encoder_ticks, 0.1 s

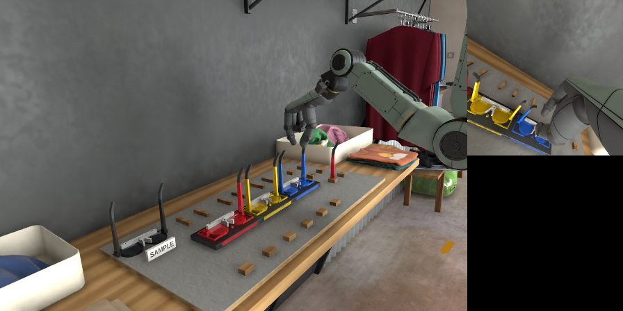R joints -4 -1 125 8 -83 -8, 541 82 201, 7 4 -100, 97 25 8, 6, tips 20 38 147, 21 73 149, 8 52 88, -13 49 78. Torso joints 774. Base. Camera -265 715 436, 86 -44 -26, -47 -88 -5
2003,2032,3475,2138,1100,1955,6,20,38,147,21,73,149,8,52,88,-13,49,78,774,0,0,2048

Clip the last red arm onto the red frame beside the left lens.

2109,2057,3451,2193,1077,1867,15,19,32,149,20,79,150,8,52,90,-13,48,79,774,0,0,2048
